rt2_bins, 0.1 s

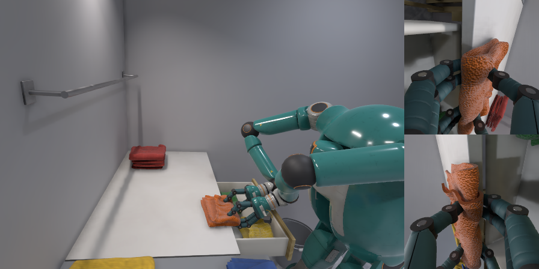R 416 -184 788, 93 4 -36, -36 3 -93, 15, tips 0 -18 146, 12 13 147, -12 16 147. L 418 -77 791, 86 -5 -51, 51 1 86, 25, tips 0 28 145, 12 -15 146, -12 -13 147. Base. Camera 668 642 1356, -13 -95 -29, -99 12 6

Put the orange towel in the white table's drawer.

0 128 128 128 128 128 128 254 128 128 128 128 126 128 128 126 128 128 129 128 128 128 128 213 128 128 128 128 129 128 128 130 128 128 128 128
